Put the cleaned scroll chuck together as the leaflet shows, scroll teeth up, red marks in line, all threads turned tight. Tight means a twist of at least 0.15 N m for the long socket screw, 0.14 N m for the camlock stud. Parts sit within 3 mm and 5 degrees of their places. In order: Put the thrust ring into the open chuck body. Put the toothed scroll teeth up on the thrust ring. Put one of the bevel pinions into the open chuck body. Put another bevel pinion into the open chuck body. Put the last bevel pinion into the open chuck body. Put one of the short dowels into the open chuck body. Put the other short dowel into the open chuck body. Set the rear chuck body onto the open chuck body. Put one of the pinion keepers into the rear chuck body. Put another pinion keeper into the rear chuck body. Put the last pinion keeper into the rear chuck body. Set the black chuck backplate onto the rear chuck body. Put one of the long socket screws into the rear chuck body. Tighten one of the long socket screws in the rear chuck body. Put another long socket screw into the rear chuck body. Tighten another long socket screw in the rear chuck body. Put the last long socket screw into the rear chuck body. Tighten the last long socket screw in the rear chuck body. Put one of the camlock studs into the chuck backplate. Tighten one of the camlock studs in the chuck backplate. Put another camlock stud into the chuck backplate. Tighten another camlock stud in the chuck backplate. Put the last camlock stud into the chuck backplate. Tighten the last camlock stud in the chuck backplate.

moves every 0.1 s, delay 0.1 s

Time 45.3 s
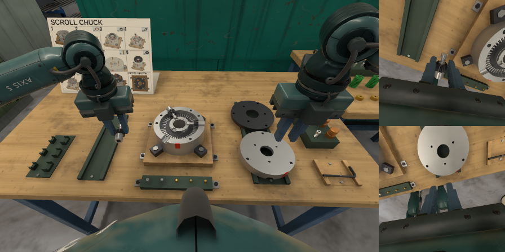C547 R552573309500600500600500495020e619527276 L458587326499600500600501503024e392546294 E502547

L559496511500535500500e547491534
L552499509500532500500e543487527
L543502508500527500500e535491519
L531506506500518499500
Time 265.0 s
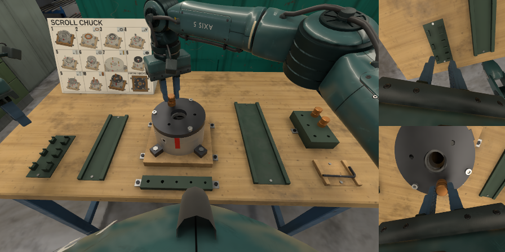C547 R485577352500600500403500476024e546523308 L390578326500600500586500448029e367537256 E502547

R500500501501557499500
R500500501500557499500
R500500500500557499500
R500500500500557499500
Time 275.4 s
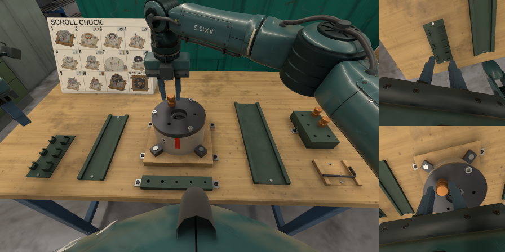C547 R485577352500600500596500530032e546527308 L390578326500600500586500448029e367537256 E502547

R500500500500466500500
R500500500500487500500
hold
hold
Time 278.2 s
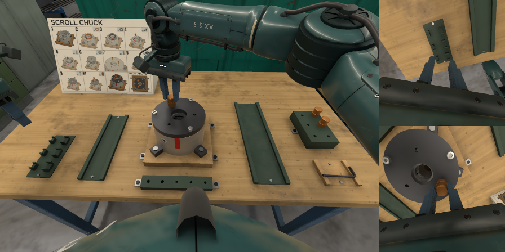C547 R485578352499600500423500564024e546522308 L390578326500600500586500448029e367537256 E502547

R500500500500556499500
R500500500500556499500
R500500500500557499500
R500500500500554499500
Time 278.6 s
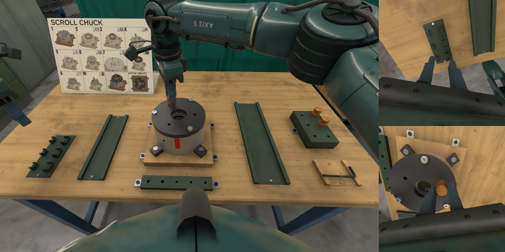C547 R485578352499600500485500599024e545521307 L390578326500600500586500448029e367537256 E502547

R500500500500534499500
R500500500500513500500
hold
hold
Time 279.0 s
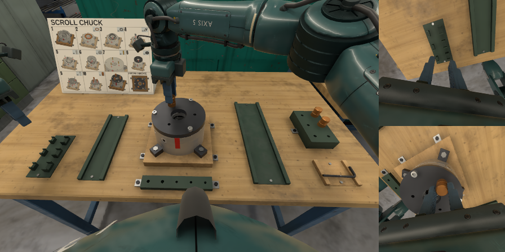C547 R485578352500600500526500597024e545520307 L390578326500600500586500448029e367537256 E502547

R500500500500490500510
R500500500499478500508
R500500500499463500500
R500500500500451500500
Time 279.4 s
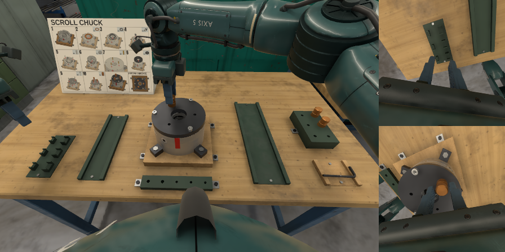C547 R485578352500600499504501600032e545521307 L390578326500600500586500448029e367537256 E502547

R500500500500445501500
R501500500500443501500
R500500500500443500500
R500500500500443500500
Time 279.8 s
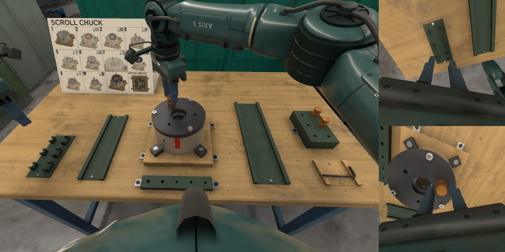C547 R485578352500600500431500573032e545523308 L390578326500600500586500448029e367537256 E502547

R499500500500443500500
R500500500500443501500
R500500500500443501500
R500500500500444500500
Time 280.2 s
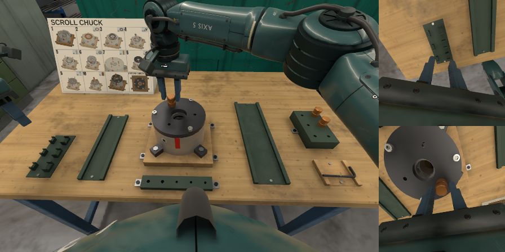C547 R485578352500600500400500497032e546524308 L390578326500600500586500448029e367537256 E502547

R500500500500444500500
R500501500500443500500
R500501500499443500500
R500500500499443500500
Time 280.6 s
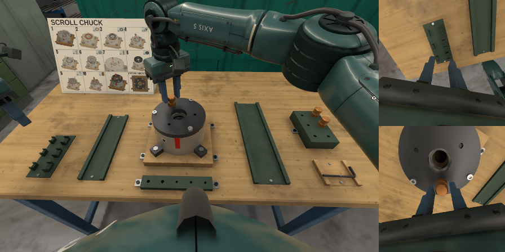C547 R485578352500600500434500425032e546525308 L390578326500600500586500448029e367537256 E502547

R500499500500443501500
R500500500500443501500
R500500500500443501500
R500500500500444500500
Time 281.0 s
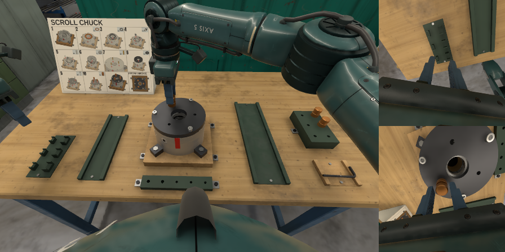C547 R485578352500600500522500402032e546526308 L390578326500600500586500448029e367537256 E502547

R500500500500444500500
R500500500499443500500
R500500500499443500500
R500500500500447500500
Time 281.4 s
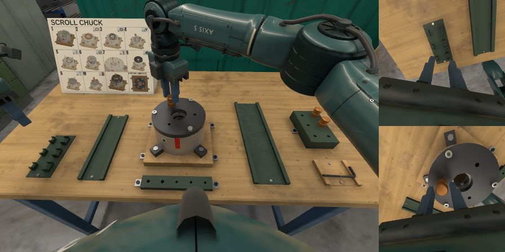C547 R485578352500600500581500442032e546527308 L390578326500600500586500448029e367537256 E502547

R500500500500466500500
R500500500500487500500
hold
hold
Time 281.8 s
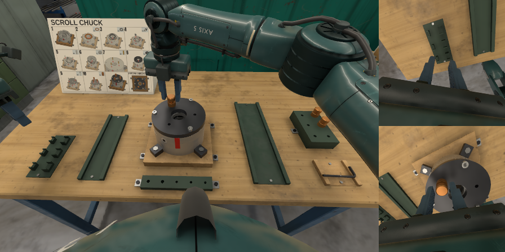C547 R485578352500600500598500479032e546528308 L390578326500600500586500448029e367537256 E502547

R500500500500510500481
R500500500500522500500
R500500501500536500500
R500500500500546500500
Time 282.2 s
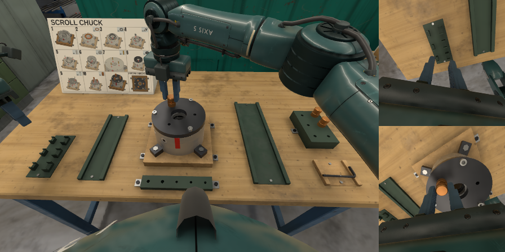C547 R485578352500600500587500451024e546527308 L390578326500600500586500448029e367537256 E502547

R500500500500552500500
R500500500500553500500
R500500500501553499500
R500500500500553499500e498493499
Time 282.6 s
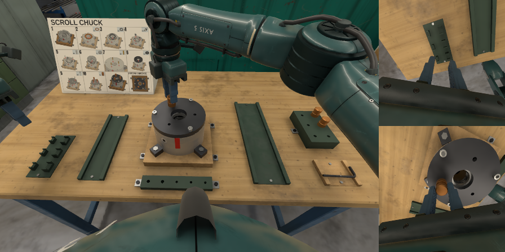C547 R485578352499600500538500408024e546527308 L390578326500600500586500448029e367537256 E502547

R500500500500553499500
R500500500500552499500
R500500500500553499500
R500500500501554500500
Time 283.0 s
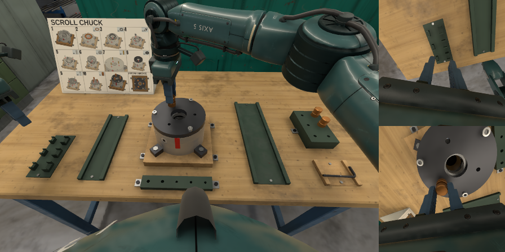C547 R485578352500600500453500412024e546525308 L390578326500600500586500448029e367537256 E502547

R500499500501553499500
R500499500500553499500
R500499500500553499500
R500499500501553499500
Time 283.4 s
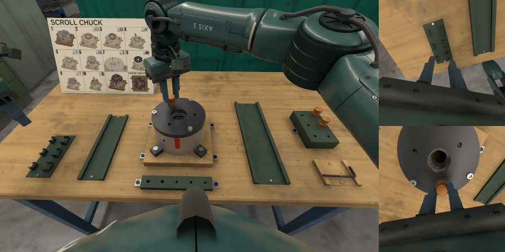C547 R485578352500600500408500460024e546524308 L390578326500600500586500448029e367537256 E502547

R500499500500546499500
R500499500500539499500
R500499500500537499500
R500499500500537499500
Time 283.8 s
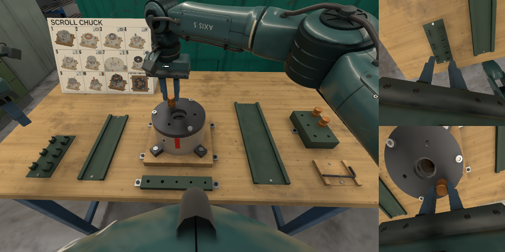C547 R485578352500600500403500524024e546523308 L390578326500600500586500448029e367537256 E502547

R500499500500536499500
R500499500500536499500
R500499500500536499500
R500500500500499500500
